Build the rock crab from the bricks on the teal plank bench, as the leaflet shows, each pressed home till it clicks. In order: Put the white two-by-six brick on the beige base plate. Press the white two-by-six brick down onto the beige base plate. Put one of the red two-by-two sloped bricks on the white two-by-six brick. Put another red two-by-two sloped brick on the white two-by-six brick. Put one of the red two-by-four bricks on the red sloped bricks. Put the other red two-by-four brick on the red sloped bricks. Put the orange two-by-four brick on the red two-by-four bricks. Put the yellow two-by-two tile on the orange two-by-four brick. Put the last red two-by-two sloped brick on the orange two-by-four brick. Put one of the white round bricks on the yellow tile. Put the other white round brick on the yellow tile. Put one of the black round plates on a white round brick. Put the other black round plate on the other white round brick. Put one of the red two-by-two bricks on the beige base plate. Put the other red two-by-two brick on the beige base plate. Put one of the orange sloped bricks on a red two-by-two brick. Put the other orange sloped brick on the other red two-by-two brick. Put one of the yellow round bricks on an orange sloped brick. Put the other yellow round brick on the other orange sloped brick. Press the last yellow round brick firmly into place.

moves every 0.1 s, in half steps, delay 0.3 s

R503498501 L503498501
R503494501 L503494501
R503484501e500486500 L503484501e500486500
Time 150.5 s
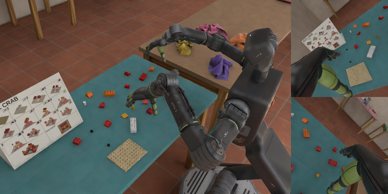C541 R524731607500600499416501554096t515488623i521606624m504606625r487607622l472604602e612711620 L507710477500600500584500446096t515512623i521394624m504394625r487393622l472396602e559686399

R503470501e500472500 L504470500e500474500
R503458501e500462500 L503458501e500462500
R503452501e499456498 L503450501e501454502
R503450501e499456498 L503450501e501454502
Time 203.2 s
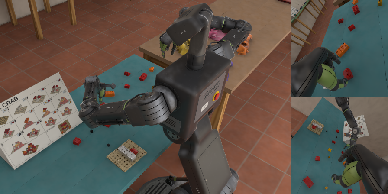C541 R539707580500600500419500442025t515519624i515575625m507544574r490540566l479539559e629673586 L449776564500600500490500400029t515484624i515423625m506457574r490460566l478461560e454714467

L499496498
L498496496
L498496496
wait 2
L496510497500498500500
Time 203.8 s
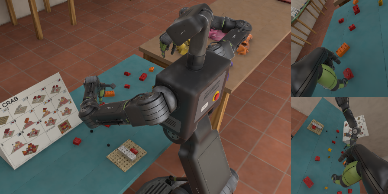C541 R539707580500600500419500442025t515519624i515575625m507544574r490540566l479539559e629673586 L449776564500600500490500400029t515484624i515423625m506457574r490460566l478461560e454713467

L495526498
L496538497499498498500
L499542498
L499536498
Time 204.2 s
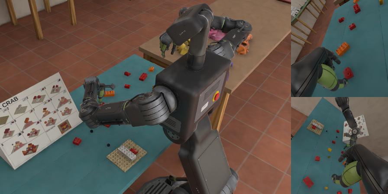C541 R539707580500600500419500442025t515519624i515575625m507544574r490540566l479539559e629673586 L448778564500600500491500400029t515484624i515423625m506457574r490460566l478461560e454714467

L498524496
L501514497
L501512497
hold
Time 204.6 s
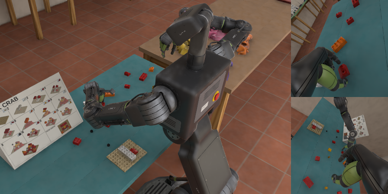C541 R539707580500600500419500442025t515519624i515575625m507544574r490540566l479539559e629673586 L447786564501600499492499400029t515484624i515423625m506457574r490460566l478461560e458717470

hold
Li500499500
hold
L500500496t500494500i500504500
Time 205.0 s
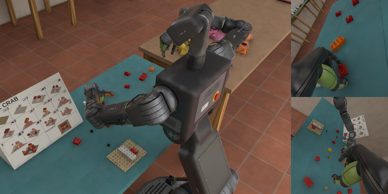C541 R539707580500600500419500442025t515519624i515575625m507544574r490540566l479539559e629673586 L447788564500600500492500400029t515484624i515423625m506457574r490460566l478461560e459718470

L501492497t500495500
L501484497501500502500
L501484497t500496500i500504500
Lt500496500i500504500
hold
L501498497t500496500i500504500
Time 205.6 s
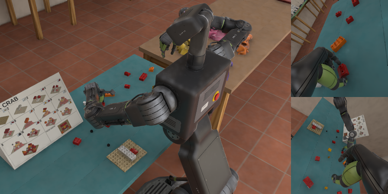C541 R539707580500600500419500442025t515519624i515575625m507544574r490540566l479539559e629673586 L447787564500600500492500400023t515480624i515427625m506457574r490460566l478461560e458717469

Lt500496500
Li500504500
Li500503499
Lt500491498i501509498m500500498r500500498l501500498
L501496497t501485496i502515496m500500497r500500497
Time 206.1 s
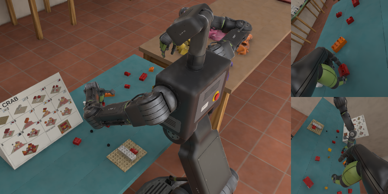C541 R539707580500600500419500442025t515519624i515575625m507544574r490540566l479539559e629673586 L447786564500600500492500400016t515475624i515431625m506457574r490460566l478461560e458717469

L501482497t501484495i502515496m500500497l501500497
L501464493t501483496i502516496m500500497r500500497
L504454473500496500500m500500497r500500497l500500498e469484462
L510452445500490500500t501484496m500500497l500500498e459486433
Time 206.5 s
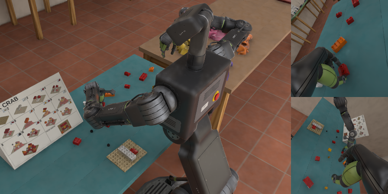C541 R539707580500600500419500442025t515519624i515575625m507544574r490540566l479539559e629673586 L448786564500600500492500400014t515474624i515433625m506457572r490460564l479460558e458717469

L517462410499482498500m500500497r500500497l500500498
L523476384499476498500
L524486373499470498500m500500497r500499497l500499498
L524492373499468498500
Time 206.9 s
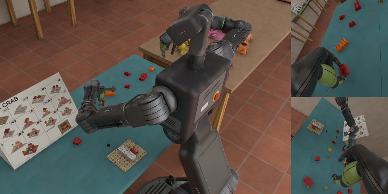C541 R539707580500600500419500442025t515519624i515575625m507544574r490540566l479539559e629673586 L449777556499600500497500400014t515474624i515432625m506457568r490460561l479460555e452715461

L525496370499468498500m500500497r500499498l500499498
L524496373499468498500
L523498383499474498500
L520498400500480500500m500499499r499499499l500499499
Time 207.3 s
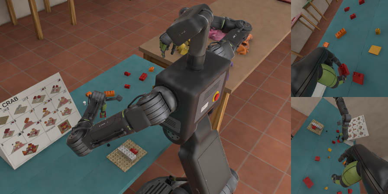C541 R539707580500600500419500442025t515519624i515575625m507544574r490540566l479539559e629673586 L455774526500600500523500403014t515474624i515432625m507457565r490459558l478459553e449717426

L514498427498486501500
L509500452497492499500
L503500476m500499500r500499499
hold
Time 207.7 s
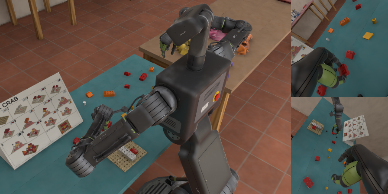C541 R539707579500600500419500442025t515519624i515575625m507544574r490540566l479539559e629673586 L459773506500600501537501407014t515474624i515432625m507456563r490458557l478459552e452715410

hold
hold
hold
hold
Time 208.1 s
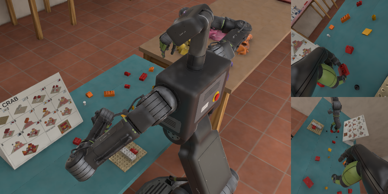C541 R539707580500600500419500442025t515519624i515575625m507544574r490540566l479539559e629673586 L459773501500600500539500408015t515474624i515432625m506455563r490458556l478458551e454713404

hold
L501500497
hold
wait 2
B498498504
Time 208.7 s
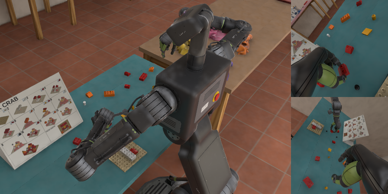C541 R539707580500600500419500442025t515519624i515575625m507544574r490540566l479539559e629673586 L459773501500600500539499408015t515474624i515432625m506455563r490457556l478458551e454713404

B494494515
B488488531
B482482546
B477477557
B474473564
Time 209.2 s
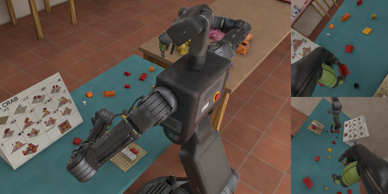C541 R537707579500600500421500439025t515519624i515575625m507544574r490540566l479539559e627673589 L460774498501600500542499409015t515474624i515432625m506455563r490457556l478458551e461713400

B473471568
B474472568
B476475562
B479479553
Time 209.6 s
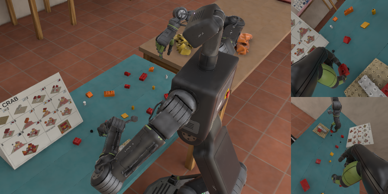C541 R534707576500600500431500428025t515519624i515575625m507544574r490540566l479539559e622673599 L470773485500600500555500417015t515474624i515432625m506455563r490457556l478458551e483713389

B484484540
B490490525
B496496510
hold
